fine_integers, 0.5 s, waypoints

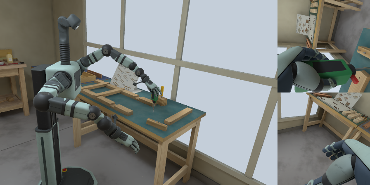R 515 -477 170, 19 42 -89, 91 -41 0, 77, tips 13 -5 105, 18 84 105, 3 84 106, -11 85 102. L 691 73 266, 39 25 -88, -62 78 -5, 36, tips 10 -21 105, 22 -68 106, 5 -70 107, -12 -93 101. Base. Camera 495 -1331 766, 5 94 -33, 100 -3 7
51541,-47719,16968,-23733,-15288,-5778,7691,1314,-525,10459,1751,8403,10539,290,8450,10570,-1099,8468,10237,69143,7318,26622,-8979,25058,1502,3567,972,-2094,10544,2241,-6833,10625,454,-7008,10665,-1154,-9305,10075,0,0,0

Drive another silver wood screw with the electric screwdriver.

51502,-47654,17021,-23731,-15294,-5784,7718,1308,-526,10457,1750,8406,10538,296,8513,10564,-1096,8484,10234,71109,4769,22333,-8746,25081,1340,2090,1361,-5765,8962,1992,-5005,10336,387,-5611,10395,-1140,-9247,10099,-4,0,0
